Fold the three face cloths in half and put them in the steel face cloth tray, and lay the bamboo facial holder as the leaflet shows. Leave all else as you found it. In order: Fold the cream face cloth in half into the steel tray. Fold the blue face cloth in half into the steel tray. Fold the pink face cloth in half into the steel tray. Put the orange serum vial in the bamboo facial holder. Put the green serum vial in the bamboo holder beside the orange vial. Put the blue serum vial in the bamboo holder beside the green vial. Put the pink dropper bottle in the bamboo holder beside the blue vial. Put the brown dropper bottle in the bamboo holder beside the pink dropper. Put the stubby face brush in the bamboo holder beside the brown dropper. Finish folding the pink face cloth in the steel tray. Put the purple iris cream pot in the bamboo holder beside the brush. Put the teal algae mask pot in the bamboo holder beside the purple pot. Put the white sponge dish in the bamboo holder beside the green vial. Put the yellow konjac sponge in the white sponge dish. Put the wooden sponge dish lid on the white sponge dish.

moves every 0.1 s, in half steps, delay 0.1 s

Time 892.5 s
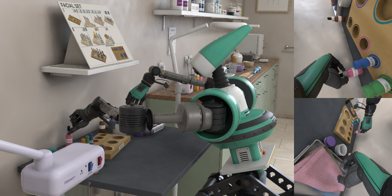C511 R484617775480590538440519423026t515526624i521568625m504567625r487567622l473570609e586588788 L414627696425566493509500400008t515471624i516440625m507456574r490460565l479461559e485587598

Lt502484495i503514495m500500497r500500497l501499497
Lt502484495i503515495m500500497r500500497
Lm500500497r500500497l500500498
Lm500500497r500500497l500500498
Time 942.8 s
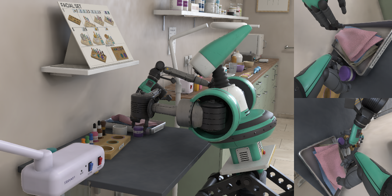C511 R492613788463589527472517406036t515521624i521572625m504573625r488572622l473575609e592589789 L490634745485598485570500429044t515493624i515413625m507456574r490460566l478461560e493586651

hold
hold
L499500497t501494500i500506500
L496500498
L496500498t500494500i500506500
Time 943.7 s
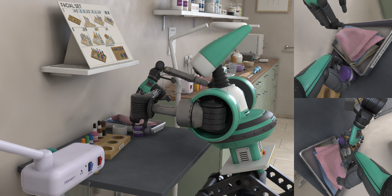C511 R493613788464589527472517405036t515521624i521572625m504573625r488572622l473575609e592589789 L489634745485598485570500429032t515486624i515421625m507456574r490460566l478461560e493587651

Lt500501500
Lt501493499i501508499m500500499r500500499l501500499
Lt501485498i502517498m500500497r500500497l501500497
Lt501479496i502522496
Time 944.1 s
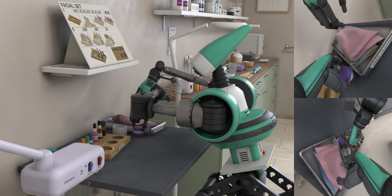C511 R493613788464589527472517405036t515521624i521572625m504573625r488572622l473575609e592589789 L489634745485598485570500429029t515484624i515423625m507456574r490460565l479461559e493587651

Lt501479496m500500497r500500497l501500497
Lt502477495i502521495m500500497r500500497l501500497
Lm500500497r500500497
Lm500500497r500500497l500500498
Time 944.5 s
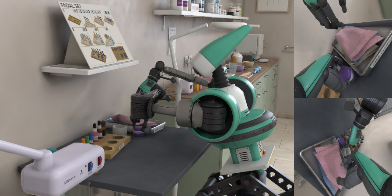C511 R493613788464589527472517405036t515521624i521572625m504573625r488572622l473575609e592589789 L489634745485598485570500429027t515483624i515425625m507456569r490460561l479461555e493587651

hold
Lt501478496m500500497r500499498l500499498
L499490497
L499480497m500500497r499499498
L498472495
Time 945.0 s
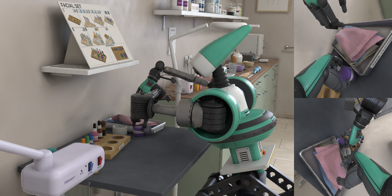C511 R493613788464589527472517405036t515521624i521572625m504573625r488572622l473575609e592589789 L489634745485598485570500429027t515482624i515425625m507456565r491460558l479460553e493587651

L498470495m500499498r499499499l500499499
L496470491
L491472487
L488476480500502500500r500498499l500499499
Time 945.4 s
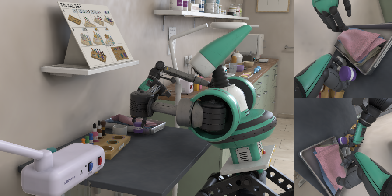C511 R493613788464589527472517405036t515521624i521572625m504573625r488572622l473575609e592589789 L488629744485598485570500429027t515482624i515425625m507456563r490459557l479459552e492584650

L483482476500504500500
L477486470500504500500
L477488466500504500500e483492462
L475488465500504500500e483492458
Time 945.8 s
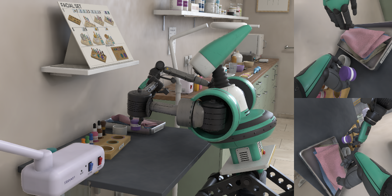C511 R493613788464589527472517405036t515521624i521572625m504573625r488572622l473575609e592589789 L485624739485598486569500427027t515482624i515425625m507455563r490457556l478458551e490583644

L473490464500504500500e485496459
L473492464500506500500e487500460
L473494464500506500500e488500458
L472496466498504499500
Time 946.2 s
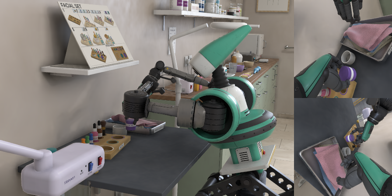C511 R493613788464589527472517405036t515521624i521572625m504573625r488572622l473575609e592589789 L479622732484598487566500425027t515482624i515425625m507455563r490457556l478458551e486582636

L472500468498504499500
L472502470500506500500
L472502470500506500500
R501498498 L474504471500504500500
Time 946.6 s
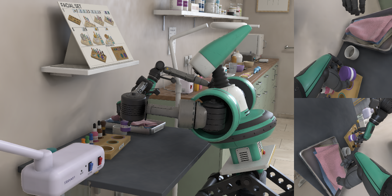C511 R493613788464589527472517405036t515521624i521572625m504573625r488572622l473575609e592589789 L473623725484598487563500423027t515482624i515425625m507455563r490457556l478458551e484583627

L478506473500504500500
L482508478500504500500
L484512483
L488514485
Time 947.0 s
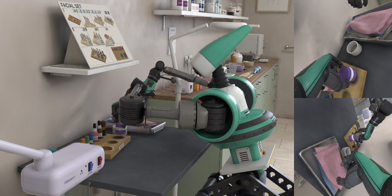C511 R493613788464589527472517405036t515521624i521572625m504573625r488572622l473575609e592589789 L468624719484598487561500421027t515482624i515425625m507455563r490457556l478458551e483585621

L492514489
L496508494
hold
hold
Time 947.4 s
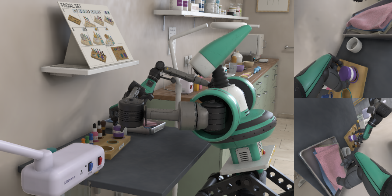C511 R493613788464589527472517405036t515521624i521572625m504573625r488572622l473575609e592589789 L466627717484598487561500420027t515482624i515425625m507455563r490457556l478458551e483586618

hold
L500498500
L497500501501502498500
L496502500
hold
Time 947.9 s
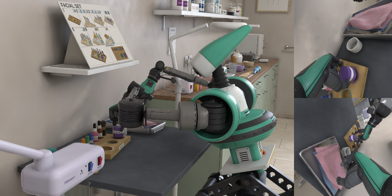C511 R493613788464589527472517405036t515521624i521572625m504573625r488572622l473575609e592589789 L465627717484598488560500420027t515482624i515425625m507455563r490457556l478458551e483587618

L501502498
L503504499
L500508500
L500508500
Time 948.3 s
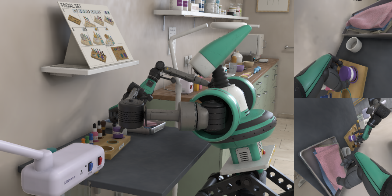C511 R493613788464589527472517405036t515521624i521572625m504573625r488572622l473575609e592589789 L465628717484598488560500420027t515482624i515425625m507455563r490457556l478458551e483587618

L500508500
L500508500
L501508498e500496500
L501508498
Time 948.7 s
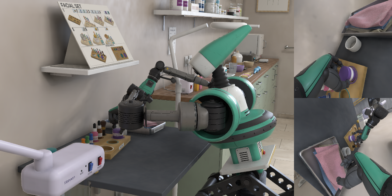C511 R493613788464589527472517405036t515521624i521572625m504573625r488572622l473575609e592589789 L465630717484598488560500420027t515482624i515425625m507455563r490457556l478458551e483588618

L500506500
L500508500
L502508501
L503508499
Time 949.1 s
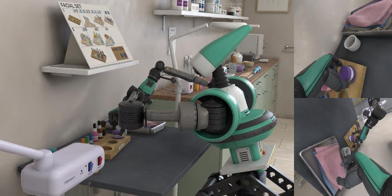C511 R493613788464589527472517405036t515521624i521572625m504573625r488572622l473575609e592589789 L465632717484598488560500420027t515482624i515425625m507455563r490457556l478458551e483588618

L503506499
L500498500
L500498500
hold
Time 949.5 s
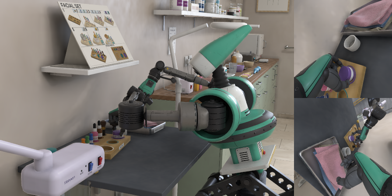C511 R493613788464589527472517405036t515521624i521572625m504573625r488572622l473575609e592589789 L465632717484598488560500420027t514482624i515425625m507455563r490457556l478458551e483588618

hold
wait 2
Lt502483497i501516497
L501500498t501494499i501505499
Lt500501500i500499500
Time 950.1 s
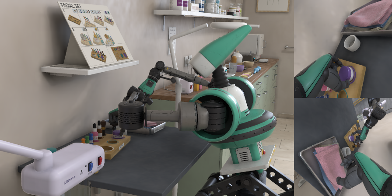C511 R493613788464589527472517405036t515521624i521572625m504573625r488572622l473575609e592589789 L465632717484598488560500420027t515482624i515425625m507455563r490457556l478458551e483588618

hold
Lt500502500i500499500
Lt500502500i500499500
Lt500506500i500495500m500500502r500501501l500501501
Lt500510500i500489500m500501506r500501502
Lt500507500i500492500r500502506l501502505
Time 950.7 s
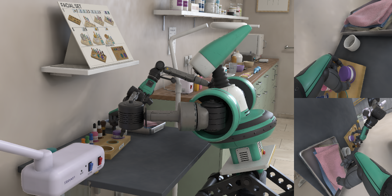C511 R493613788464589527472517405036t515521624i521572625m504573625r488572622l473575609e592589789 L465633717484598488560500420036t515489624i515419625m507455564r490458557l478459551e483589618

Lm500500506r500501504l501501503
L500498500m500500506l501501506
Lr500502503
Lr500502503l500501504
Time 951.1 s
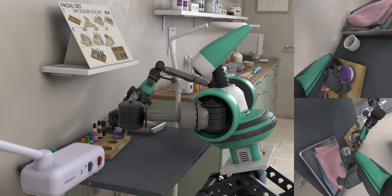C511 R493613788464589527472517405036t515521624i521572625m504573625r488572622l473575609e592589789 L465633717484598488560500420045t515494624i515413625m507456573r490459561l479461557e483589618

Lr500501503
hold
L500498500r500499501
L501488498r500499501
L503476495r500499501
